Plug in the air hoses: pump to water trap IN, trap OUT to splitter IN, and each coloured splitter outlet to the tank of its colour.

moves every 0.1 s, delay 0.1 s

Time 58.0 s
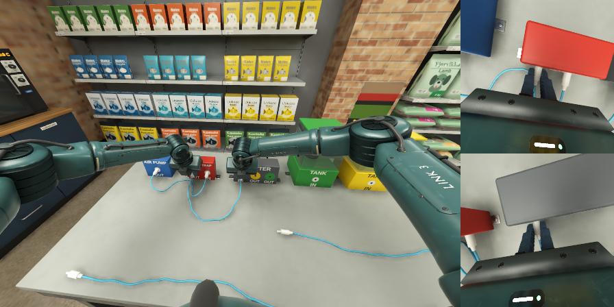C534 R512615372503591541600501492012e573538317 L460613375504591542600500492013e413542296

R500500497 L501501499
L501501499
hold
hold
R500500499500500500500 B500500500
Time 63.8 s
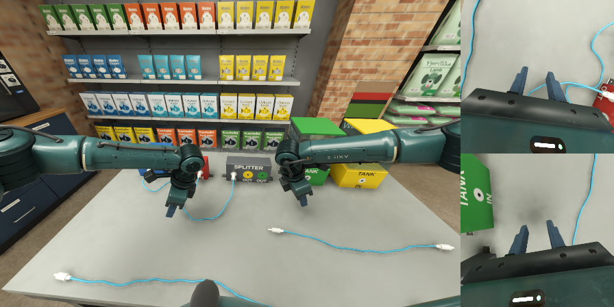C535 R563610339541591505512499401037e604533303 L452608327458591495489500599038e415534296

B490470487
B489467486
B489464485
B488463485
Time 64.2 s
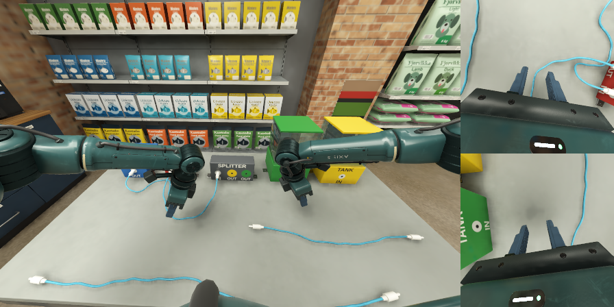C535 R563610339541591505512499401037e605533303 L452608327458591495489500599038e416534296

B488462484
B487461484
B487460484
B487460484
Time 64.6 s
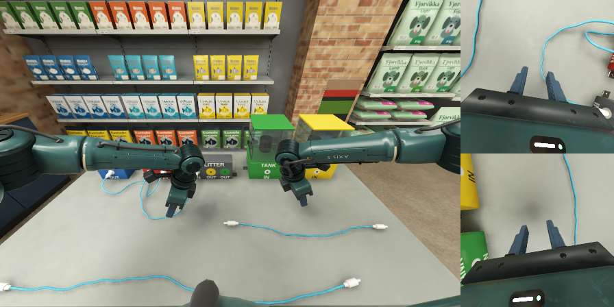C535 R563610339541591505512499401037e605533303 L452608327458591495489500599038e416534296

B488461483
R500500500 B488462484
B488464485
B489466486
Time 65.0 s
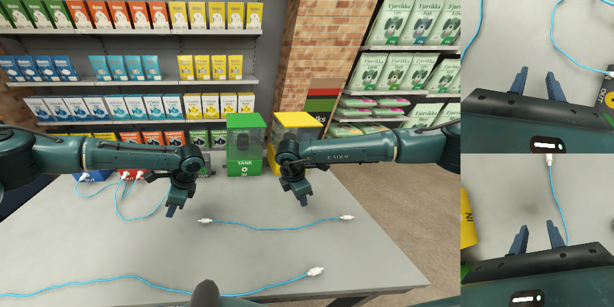C535 R563610339541591505512499401037e605533303 L452608327458591495489500599038e416534296

B490468486
L500500500 B491471488
B492474489
B493478491
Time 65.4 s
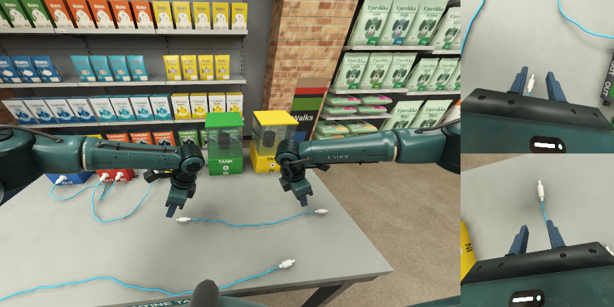C535 R563610339541591505512499401037e604533303 L452608327458591495489500599038e415534296

B494481492
B495486494
B497490496
B498494498
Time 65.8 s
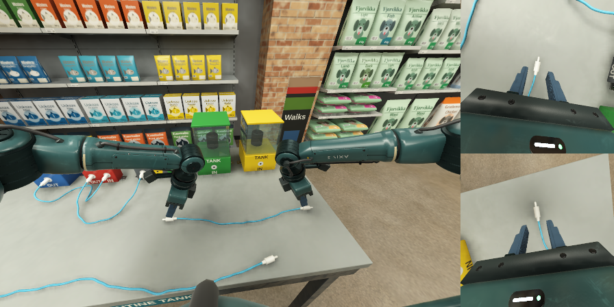C535 R563610339541591505512499401037e602533303 L452608327458591495489500599038e413534296

hold
hold
hold
R506507501500501500500 L494508500
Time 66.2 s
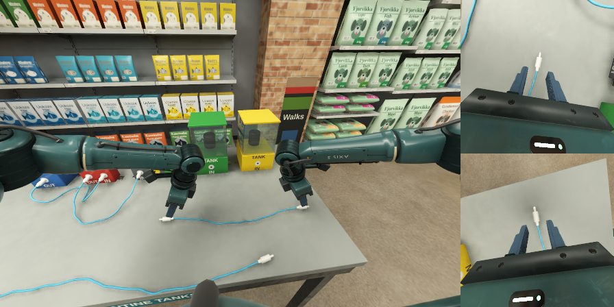C535 R563610339541591505512499401037e602533304 L452608327458591495489500599038e413534296

R512515502500502500492 L490516500500500500492
R515522502500502499500 L487523499
R513524502501502499500 L488525500
R509522501 L491524500
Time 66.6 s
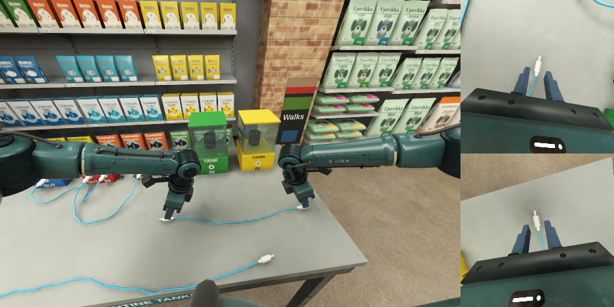C535 R568616340542591504510499401029e604537303 L448615327458591495489500599030e411539295

R505518501 L495519500
R502512501 L499512500
R501507500 L500507500
R500503500
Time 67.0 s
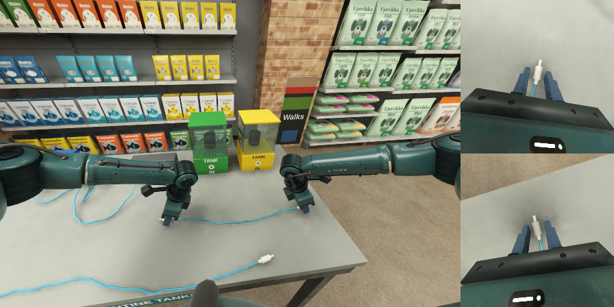C535 R570623340542591504509500400029e604539303 L447622327458591495489500599030e411542295

hold
hold
R500500500500500500470 L500500500500500500470
hold
hold
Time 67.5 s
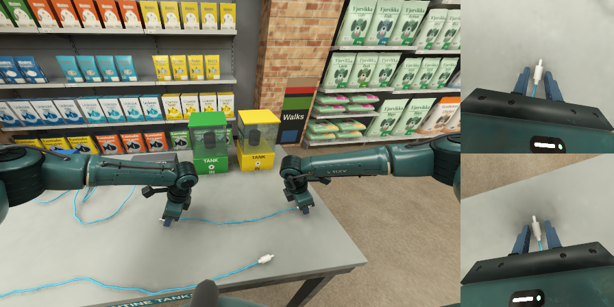C535 R570624340542591504509500400025e604539303 L447622327458591495489500599025e411542295

hold
hold
hold
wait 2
R497495501500497500500 L499496501500503500500
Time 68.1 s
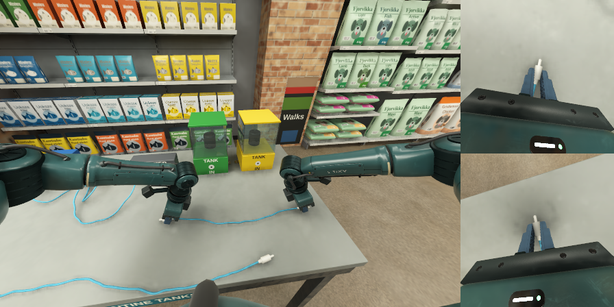C535 R570624340542591504509500400013e604539303 L447622327458591495489500599013e411542295

R493491502500492500500 L499491502500507500500
R487488504500487500500 L499488505500513500500e497487498
R481490505500483500500 L499489507500517500500
R475491507500481500500 L498490509500518500500
